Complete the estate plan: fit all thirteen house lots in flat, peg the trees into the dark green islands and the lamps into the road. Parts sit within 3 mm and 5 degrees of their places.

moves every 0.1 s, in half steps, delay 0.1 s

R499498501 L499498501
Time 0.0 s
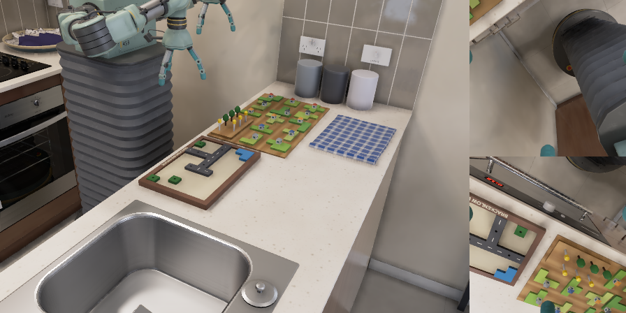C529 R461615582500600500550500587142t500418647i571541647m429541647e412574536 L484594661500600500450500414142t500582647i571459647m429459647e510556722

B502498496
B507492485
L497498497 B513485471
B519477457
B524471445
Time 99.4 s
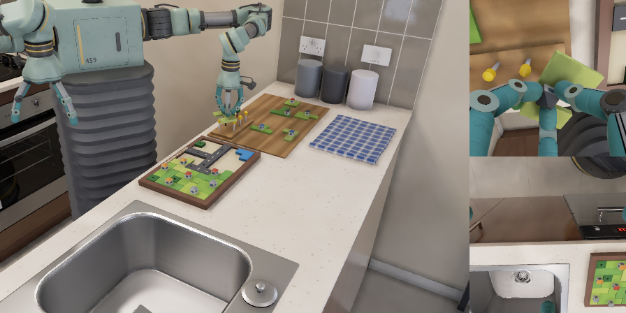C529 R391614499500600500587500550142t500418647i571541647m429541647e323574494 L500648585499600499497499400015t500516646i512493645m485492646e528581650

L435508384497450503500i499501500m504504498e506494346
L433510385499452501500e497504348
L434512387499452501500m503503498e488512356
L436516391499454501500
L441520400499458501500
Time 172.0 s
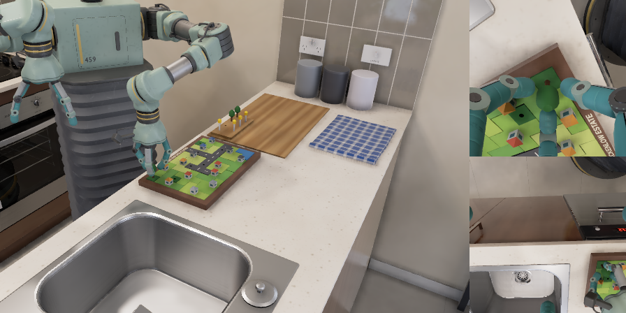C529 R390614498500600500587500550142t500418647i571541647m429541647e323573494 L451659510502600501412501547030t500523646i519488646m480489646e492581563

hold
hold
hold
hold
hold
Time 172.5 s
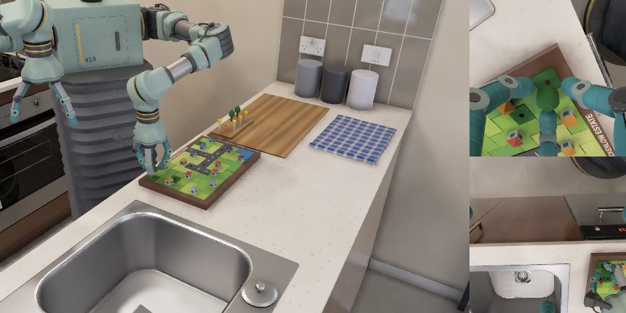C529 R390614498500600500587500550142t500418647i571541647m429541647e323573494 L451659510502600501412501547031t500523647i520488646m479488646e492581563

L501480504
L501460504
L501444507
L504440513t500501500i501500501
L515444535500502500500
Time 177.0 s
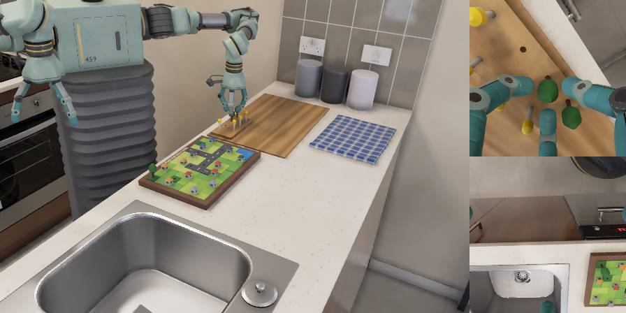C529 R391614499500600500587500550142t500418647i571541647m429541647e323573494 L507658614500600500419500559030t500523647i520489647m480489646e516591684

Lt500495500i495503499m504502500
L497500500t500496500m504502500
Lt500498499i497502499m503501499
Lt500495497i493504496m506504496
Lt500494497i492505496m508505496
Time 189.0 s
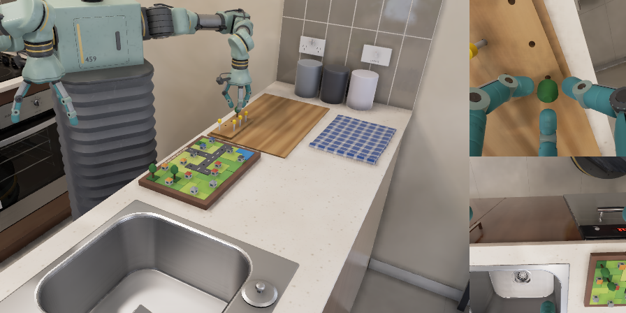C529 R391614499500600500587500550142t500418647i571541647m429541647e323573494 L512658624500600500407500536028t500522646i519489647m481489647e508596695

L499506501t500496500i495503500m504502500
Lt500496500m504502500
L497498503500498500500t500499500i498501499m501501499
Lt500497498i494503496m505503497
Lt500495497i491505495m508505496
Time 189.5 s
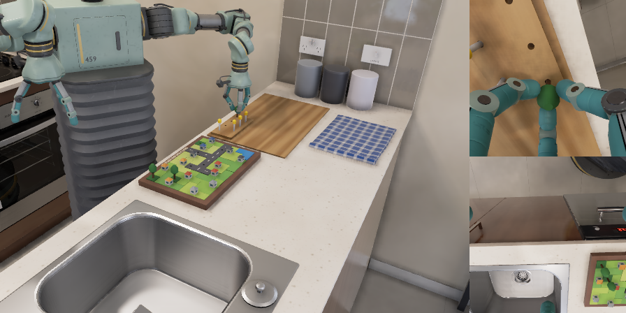C529 R391614499500600500587500550142t500418647i571541647m429541647e323573494 L512660624500600500406500535019t500518647i514492647m484491647e508596695

Li492504496m508504496
Li493504497
hold
hold
L497478500m506504497
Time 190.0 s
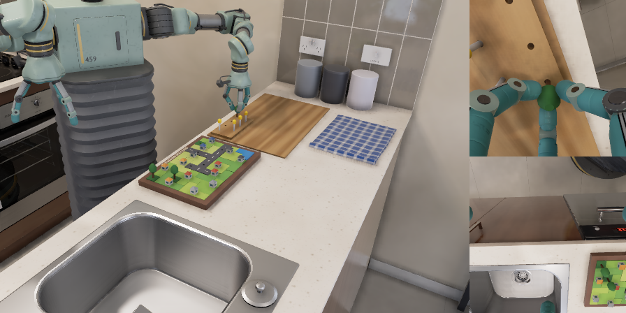C529 R391614499500600500587500550142t500418647i571541647m429541647e323573494 L512660624500600500406500535017t500517646i514493646m485492646e508596695

L496458496500502500500
L485442478500504500500
L474438453500506500500
L457440420500510500500
L444448394501514501500
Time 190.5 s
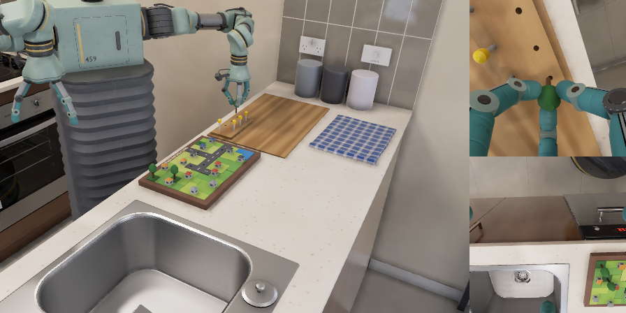C529 R391614499500600500587500550142t500418647i571541647m429541647e323573494 L509650619500600500407500537017t500518646i513493646m485492646e514591687

L436458377501516501500
L430468369501516501500e570420322
L428480368500516500500e553428311
L428488368500516500500e533442305
L429498372501516501500e518460315
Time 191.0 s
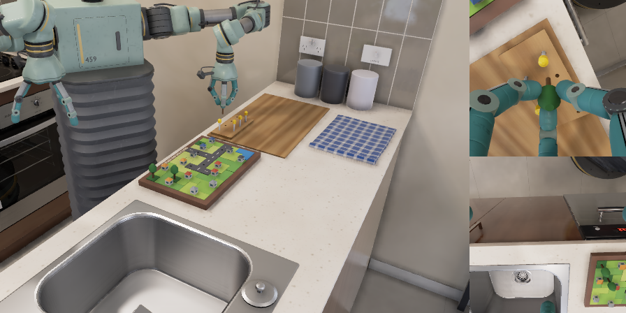C529 R391614498500600500587500550142t500418647i571541647m429541647e323573494 L495643592500600501412499548017t500518646i513493646m485492646e528576649

L433506379500516503500e502474330
L443516395499514501500e492492355
L452526414499512501500e488504383
L469538442
L480546467
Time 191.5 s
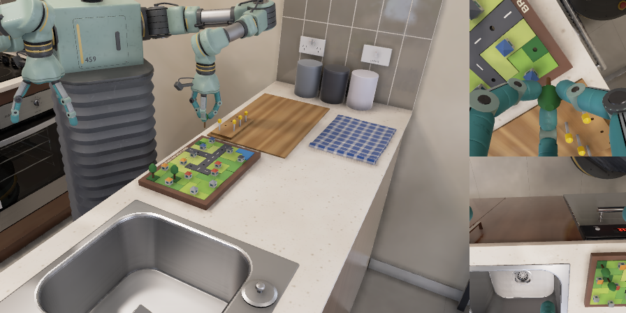C529 R391614498500600500587500550142t500418647i571541647m429541647e323573494 L482646568499600502418498557017t500518646i513493646m485492646e527574618

L491546487
L497538497
L500524500
hold
hold
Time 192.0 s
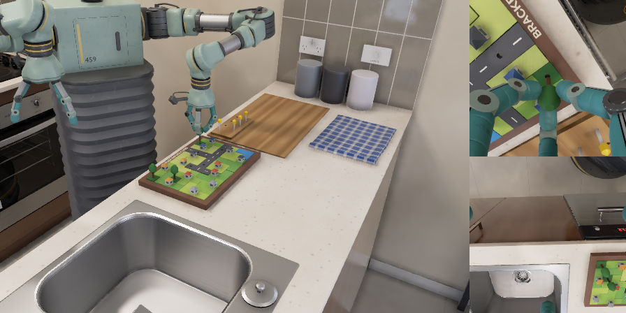C529 R391614499500600500587500550142t500418647i571541647m429541647e323573494 L481655565499600502418498558017t500518646i513493646m485492646e526578614

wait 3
L500498503
hold
L500498503
hold
hold
L498500504
L500502503499500501500
hold
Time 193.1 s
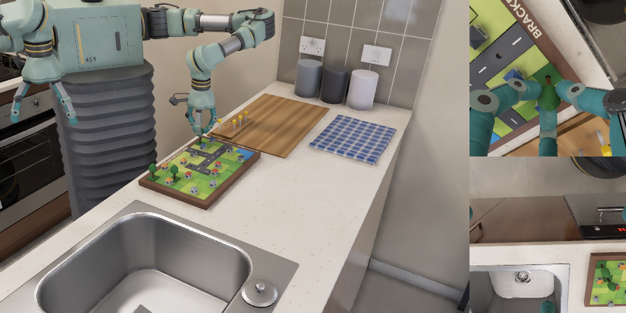C529 R391614499500600500587500550142t500418647i571541647m429541647e323573494 L481655565499600502418498558017t500518646i513493646m485492646e527578615

L499502501
L499504501
L499506501
hold
hold
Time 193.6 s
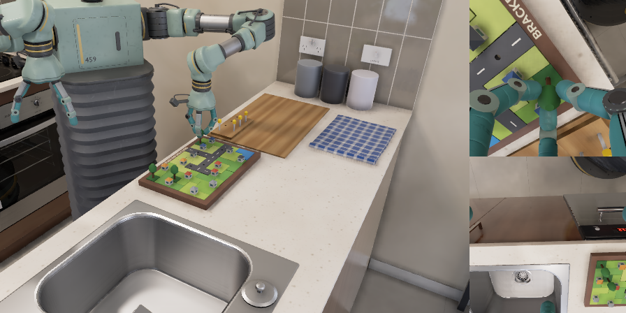C529 R391614499500600500587500550142t500418647i571541647m429541647e323573494 L481657565498600501419498558017t500518646i513493646m485492646e527579615

hold
L497502503
L497504503501500499500
L497506503
L499506501
hold
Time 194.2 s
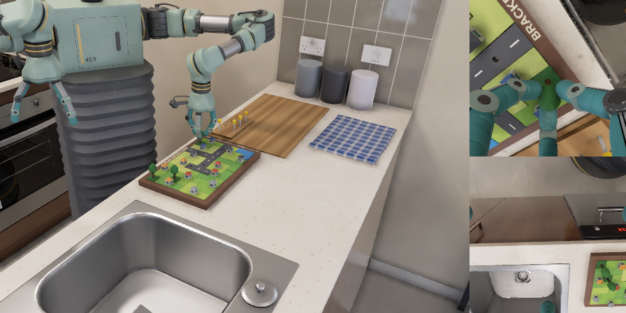C529 R391614499500600500587500550142t500418647i571541647m429541647e323573494 L481658565499600502419498558017t500518646i513493646m485492646e527580614

Li495503498m504503498
Lt500499499i498501499m501501499
Lt500501500i501500500m499500500
Lt500502500i502499500m498499500
Lt500503500i503498500m497498500
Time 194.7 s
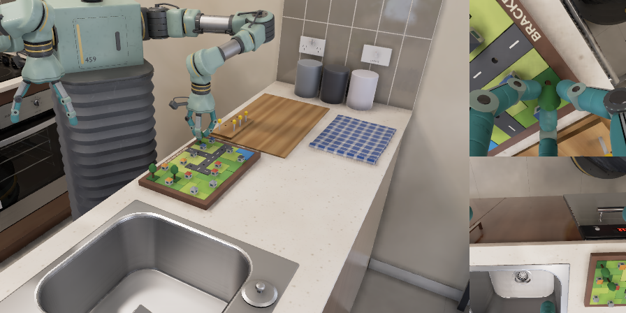C529 R391614499500600500587500550142t500418647i571541647m429541647e323573494 L481658565499600502419498558020t500519646i514492646m484491646e527580614

Lt500503500i503498500
Li504497500
Li504498500m499499500
Lt500501501m499499501
Lt500501501m499499501
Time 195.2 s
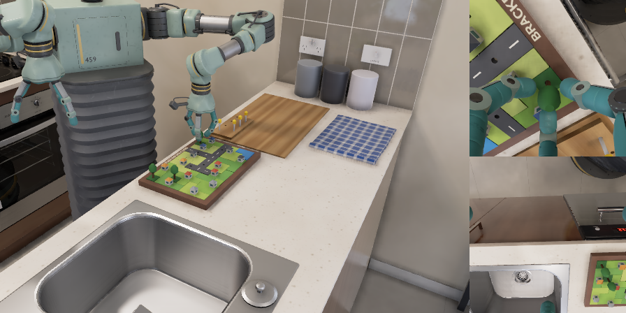C529 R391614499500600500587500550142t500418647i571541647m429541647e323573494 L481659565499600502419498558028t500522646i519489646m481490646e527580614

hold
Lt500501500i500499500
hold
hold
hold
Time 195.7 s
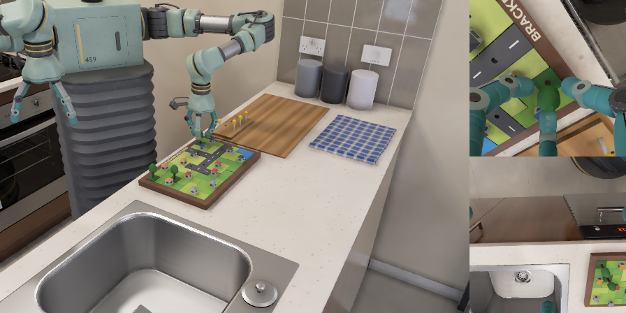C529 R391614499500600500587500550142t500418647i571541647m429541647e323573494 L481659565499600502419498558030t500523647i520488646m480489647e527580614

L499476501
L500456503
L501442507
L505444517499498499500t500496500i497502500m503501500
L518456543499496499500t500497499i497502499m504502498
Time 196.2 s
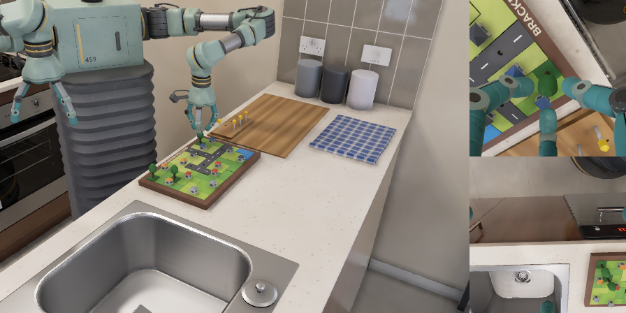C529 R391614499500600500587500550142t500418647i571541647m429541647e323573494 L481651566499600502418498558029t500523647i519488646m481489647e527576617

L532472571499492499500t500497500i498501500m502501500
L545490600500488500500t500498499i498502499m503502499
L550502611499486499500t500495498i494504497m506504497
L548514606499486499500t500499500i499501500m501501500
L540520591499488499500t500497500i497502499m503502499
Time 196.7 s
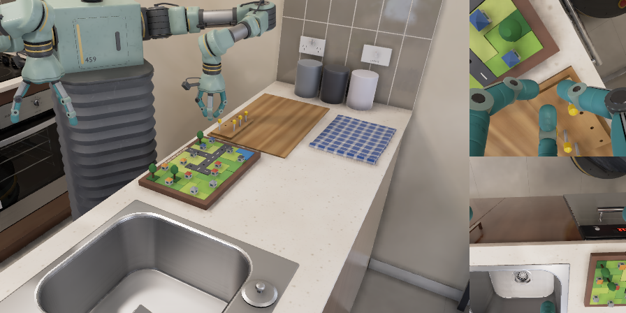C529 R391614499500600500587500550142t500418647i571541647m429541647e323573494 L490648583500600500414500552017t500518645i515492644m486492645e529576636

L528526566500492500500t500503501i503498502m496498502
L519526545t500502501
L507518523
L501508510
hold
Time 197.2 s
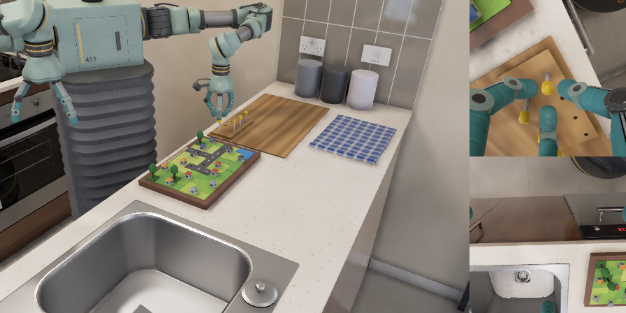C529 R391614499500600500587500550142t500418647i571541647m429541647e323573494 L495653594500600500412500548023t500520646i517490646m483491646e527582656

L499498501
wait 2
L501504501500498500500
L503512503
L503520503
L500520503t500496500i497502500m503501500
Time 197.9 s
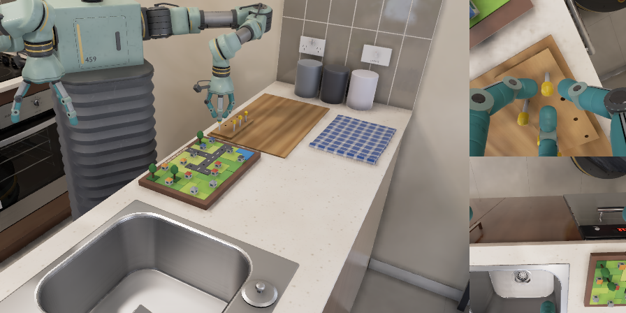C529 R391614499500600500587500550142t500418647i571541647m429541647e323573494 L496656595500600500412500547023t500520647i517490646m483491646e527583656

L499516501t500495500i496502500m504502500
L497510500499500499500t500495500i496502500m504502500
Lt500495500i496502500m504502500
L499500501t500496500i496502500m504502500
Lt500499499i498501499m502501499
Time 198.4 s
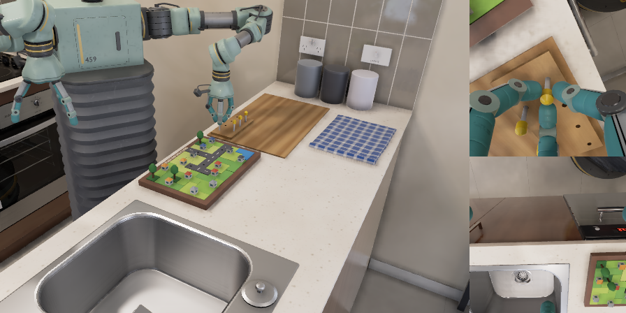C529 R391614499500600500587500550142t500418647i571541647m429541647e323573494 L496658595500600500412500547012t500513647i513493647m487493647e527584656

Lt500496498i494503497m506503497
Lt500493496i491505494m509505494
Li492505495m509505495
hold
hold
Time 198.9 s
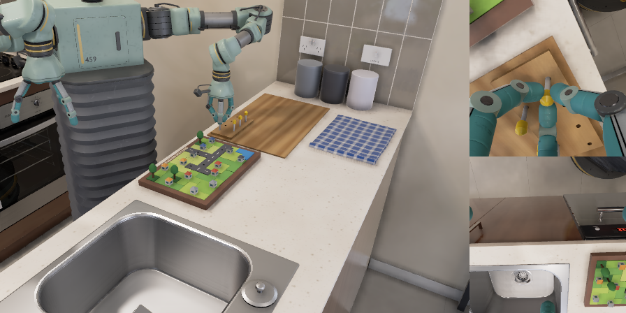C529 R391614499500600500587500550142t500418647i571541647m429541647e323573494 L496658595500600500412500547008t500511646i511494645m489494646e527584656

L497482500
L496466498i492504496
L492454483
L486452461
L478458428
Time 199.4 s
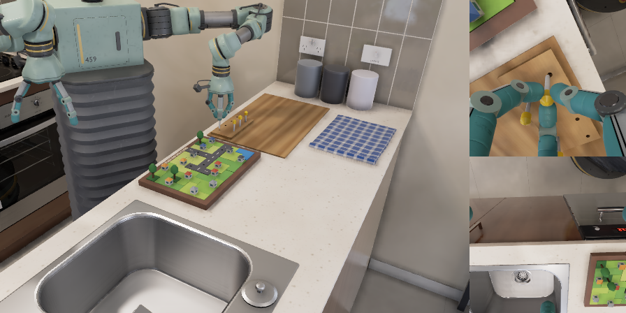C529 R391614499500600500587500550142t500418647i571541647m429541647e323573494 L496653593500600500412500547008t500511646i511494645m489494646e527582655

L471466400e509458370
L463474379e501464347
L459480366499500499500
L457488364499500499500
L457494364
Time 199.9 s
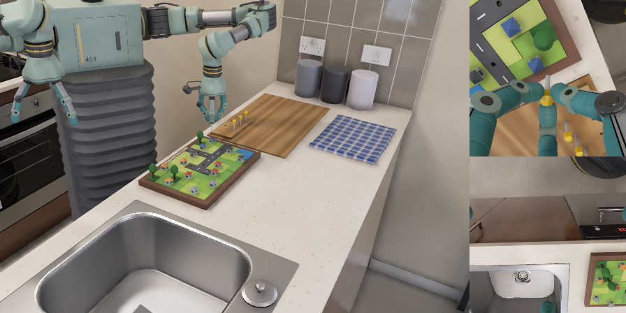C529 R391614498500600500587500550142t500418647i571541647m429541647e323573494 L488647566501600500412501547008t500511646i511494645m489494646e528574622

L458500368499500499500
L461504371
L463510382
L468514397
L474518415
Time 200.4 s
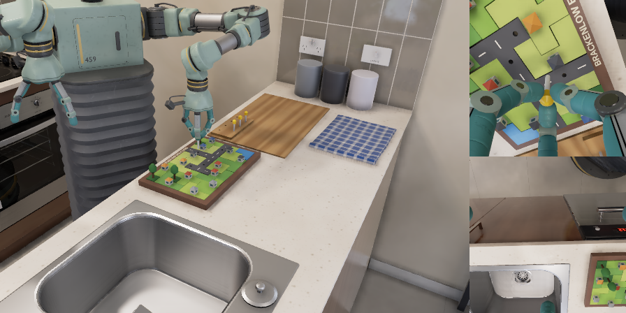C529 R391614498500600500587500550142t500418647i571541647m429541647e323573494 L480648540501600500412501547008t500511646i511494645m489494646e520574598

L480520434497500497500
L488522457
L493524477
L498516491
L499508499499500501500
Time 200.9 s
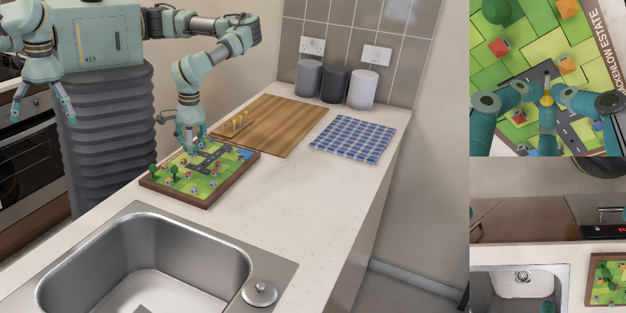C529 R390614498500600500587500550142t500418647i571541647m429541647e323573494 L476654528503600500412503547008t500511646i511494645m489494646e513578585

hold
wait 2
L500498503
L500500503
L500502503
L500504503
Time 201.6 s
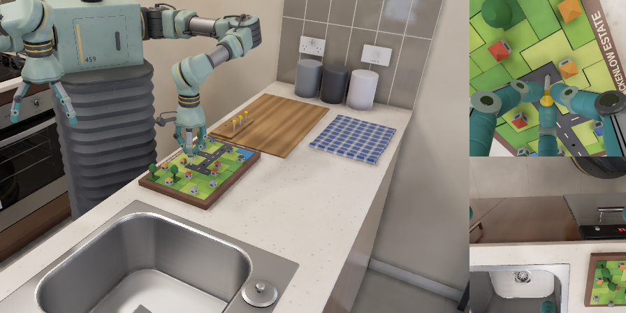C529 R390614498500600500587500550142t500418647i571541647m429541647e323573494 L476654528502600499412502547008t500511646i511494645m489494646e513578585

L500504503
L500504503
L500502503
hold
hold
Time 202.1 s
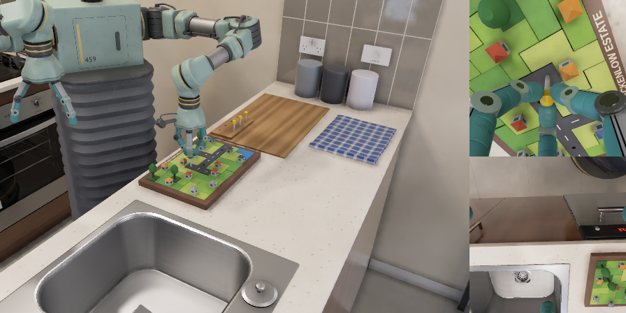C529 R391614498500600500587500550142t500418647i571541647m429541647e323573494 L476656528502600499412502547008t500511646i511494645m489494646e513579585

L500498503
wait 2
L500502503
L500506503
L500508503
L499506501
hold
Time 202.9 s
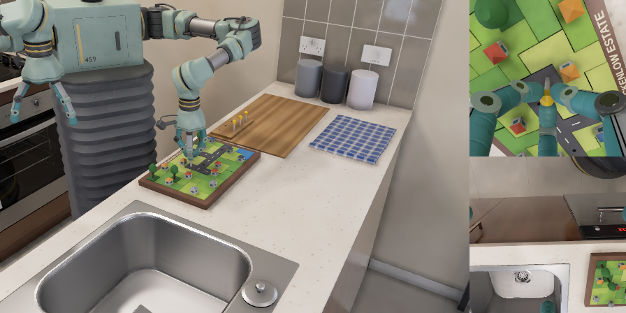C529 R391614498500600500587500550142t500418647i571541647m429541647e323573494 L477657528502600499412502547008t500511646i511494645m489494646e513580585

Lt500496498i494503497m506504497
Lt500499499i498501499m502501499
Lt500501500i501500500m499500500
Lt500502500i502499500m498499500
Lt500503500i503498500m497498500
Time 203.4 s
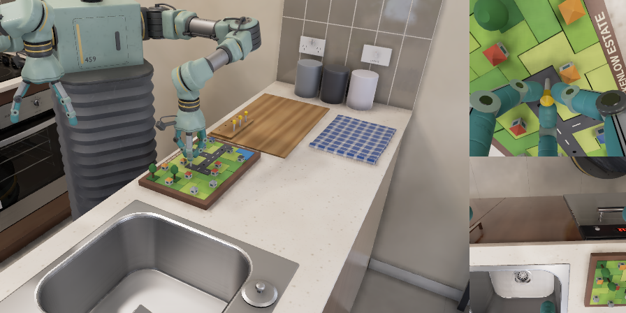C529 R390614498500600500587500550142t500418647i571541647m429541647e323573494 L476657528502600499412502547012t500513646i512493646m488493646e513580585

Lt500503500i503498500m497498500
L500498503t500504500
hold
Lt500503501i502499501m499499501
Lm499499501
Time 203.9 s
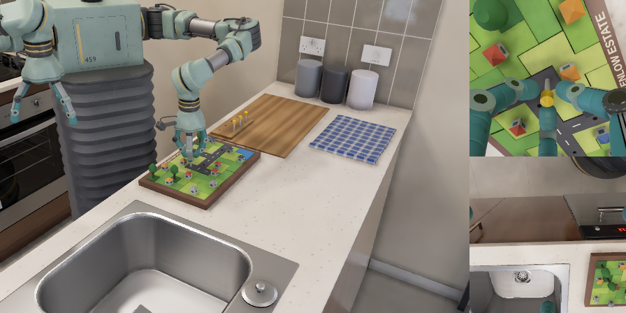C529 R391614498500600500587500550142t500418647i571541647m429541647e323573494 L476658528502600499412502547022t500519646i516491647m484491647e513580585

hold
Lt500501500
Lm499500500
hold
L500494503
L500478503
L501460504
L502446511
L509442524i501499500m500499500
